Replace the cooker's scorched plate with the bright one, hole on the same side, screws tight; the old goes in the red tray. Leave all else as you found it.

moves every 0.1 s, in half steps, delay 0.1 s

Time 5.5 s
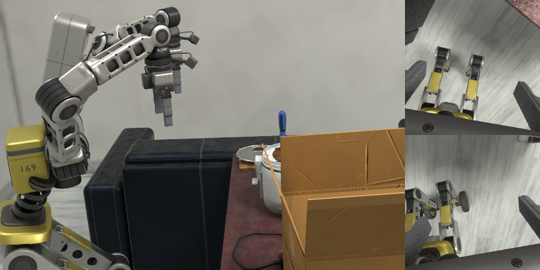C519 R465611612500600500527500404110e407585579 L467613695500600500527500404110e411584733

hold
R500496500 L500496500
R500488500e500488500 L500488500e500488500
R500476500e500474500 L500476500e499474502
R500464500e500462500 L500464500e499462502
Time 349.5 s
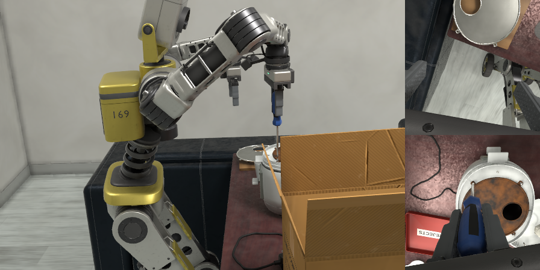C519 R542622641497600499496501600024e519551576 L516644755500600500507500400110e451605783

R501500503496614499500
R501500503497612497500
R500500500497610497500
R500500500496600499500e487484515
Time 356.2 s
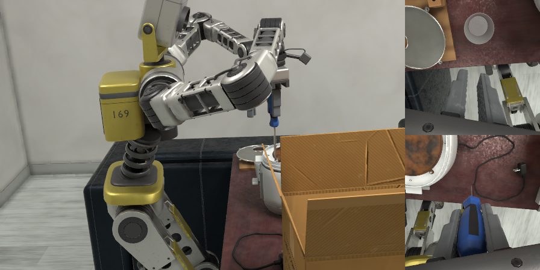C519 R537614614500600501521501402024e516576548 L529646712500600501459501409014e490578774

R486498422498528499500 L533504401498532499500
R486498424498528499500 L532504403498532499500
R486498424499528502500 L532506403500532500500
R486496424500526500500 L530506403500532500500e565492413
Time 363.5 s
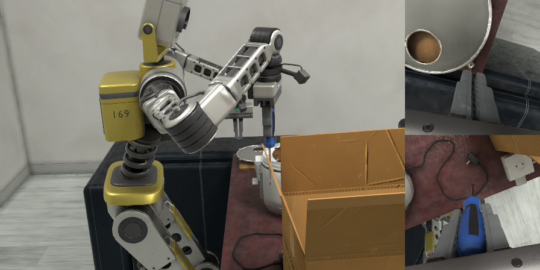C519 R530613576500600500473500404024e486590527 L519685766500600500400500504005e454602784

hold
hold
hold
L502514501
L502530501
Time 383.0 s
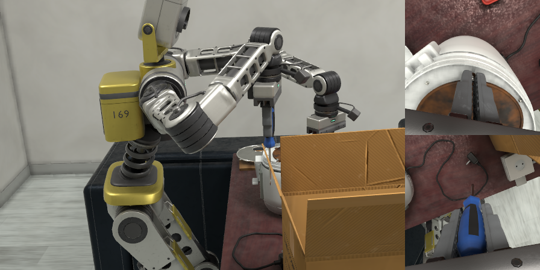C519 R530613576500600500473500404024e486590527 L576656638500600500421500439004e532592695

L498500499499394502500
L498498499499400502500
L498496499500438500500
L498492499500478500500
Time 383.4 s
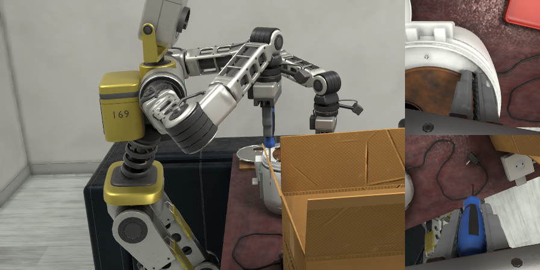C519 R530613576500600500473500404024e486590527 L576656638500600500484500401005e532590695

hold
hold
L502500501500500500500
hold
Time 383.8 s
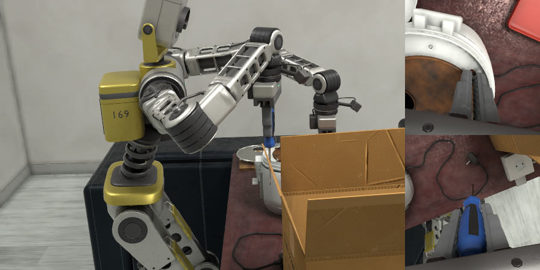C519 R530613576500600500473500404024e486590527 L575655638500600500488500401005e532590695

L500496500
L498484506
L497472516500502500500
L493476537500512500500e503472545
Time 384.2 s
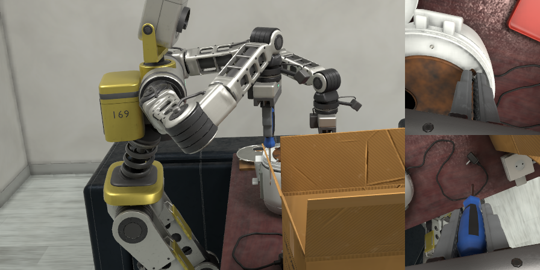C519 R530613576500600500473500404024e486590527 L575654639500600500488500401005e532589695

L487488563500526500500e503470572
L481494586500534500500
L478496598499536502500
L477496602499538502500
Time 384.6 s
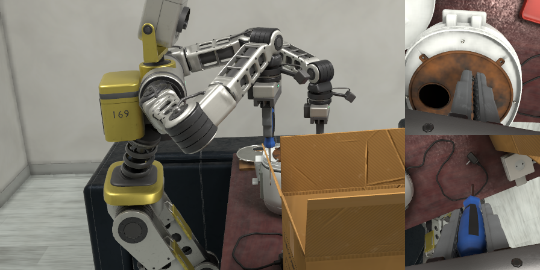C519 R530613576500600500473500404024e486590527 L573650651500600500472500404005e532584710

L476498604502538501500e479488600
L476498604502538501500e472488596
L476498604502538501500e467494592
L478500604500538500500e461500591
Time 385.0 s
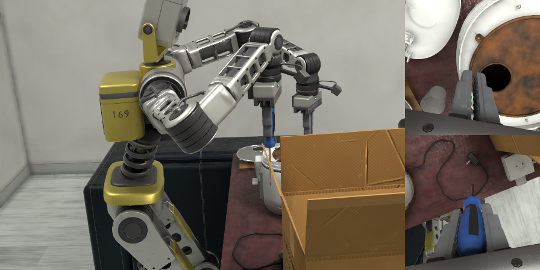C519 R530613576500600500473500404024e486590527 L567650676500600500443500418005e526581737

L478498604499536502500e457502585
L476496604501536503500e452504581
L476498604502538501500e447506576
L479500602500538500500e442508572
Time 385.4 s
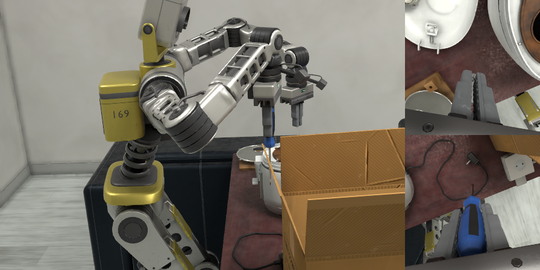C519 R530613576500600500473500404024e486590527 L562649699500600500423500437005e515582756

L479506600500538500500
L480528592500540500500
L481554582502542501500
L484574571502540501500
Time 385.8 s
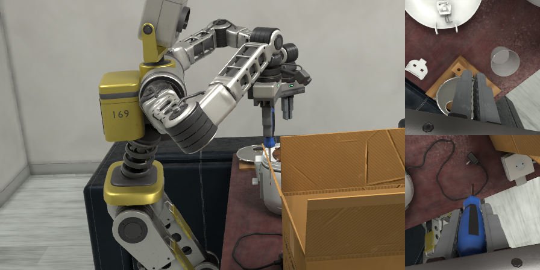C519 R530613576500600500473500404024e486590527 L557653719500600499408500462005e503587768

L487582563500538500500
L486584558500538500500e478530518
L487582555500536500500e478524516
L491572543501528498500e486524510
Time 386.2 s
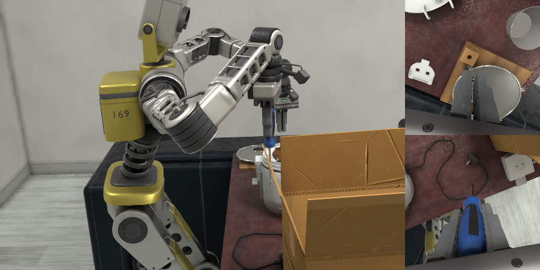C519 R530613576500600500473500404024e486590527 L554669731499600500401499487005e499593772

L494560532501520498500
L497550516500512500500
L498542506
L500524500
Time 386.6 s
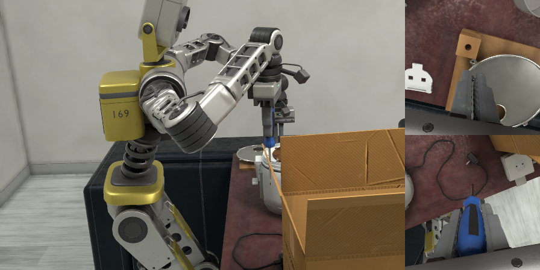C519 R530613576500600500473500404024e486590527 L553683739500600500400500503005e497598773

hold
hold
hold
hold
L499516497
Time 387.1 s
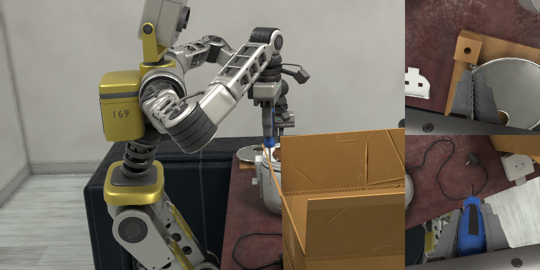C519 R530613576500600500473500404024e486590527 L553686739500600500400500503005e498599773

L499530496501498498500
L499532496
L499522497
hold
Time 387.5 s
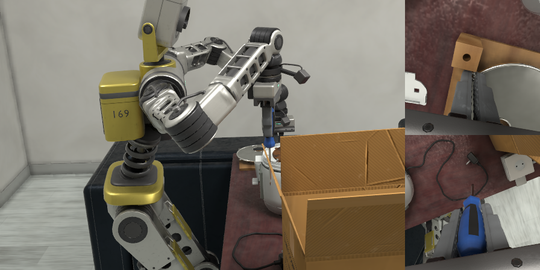C519 R530613576500600500473500404024e486590527 L553690738500600500400500502005e499601772

L500502500
hold
hold
L500504500
L502506501
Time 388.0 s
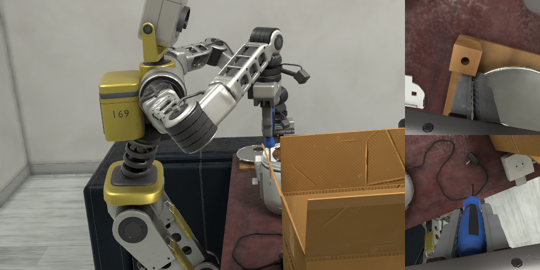C519 R530613576500600500473500404024e486590527 L552692738500600500400500502005e499602772

L502506501
L500506500
L498506499
hold
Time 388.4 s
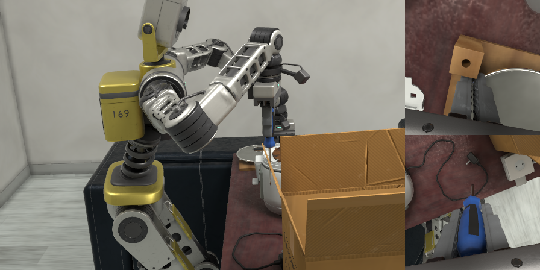C519 R530613576500600500473500404024e486590527 L553693738500600500400500502005e500602772

L500502500
hold
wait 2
L500500500500500500510
L500500500500500500509
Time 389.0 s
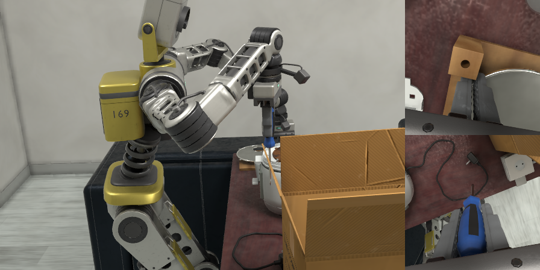C519 R530613576500600500473500404024e486590527 L553694738500600500400500502005e500602772

hold
hold
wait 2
L500470500
L499440497500502500500e488470511
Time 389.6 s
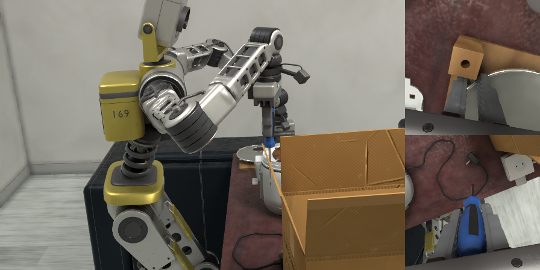C519 R530613576500600500473500404024e486590527 L553694738500600500400500502014e500602772

L499416483500508500500
L496406467500516500500
L494404452500524500500
L493408443499530502500
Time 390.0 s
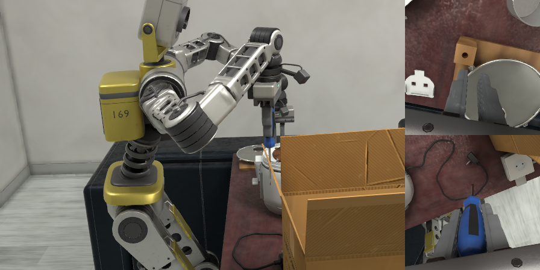C519 R530613576500600500473500404024e486590527 L552677734501600500400501508014e497596773

L492410437499532502500e517462484
L493412435500532500500e521460481
L492422426500532500500e529462473
L491436415500534500500
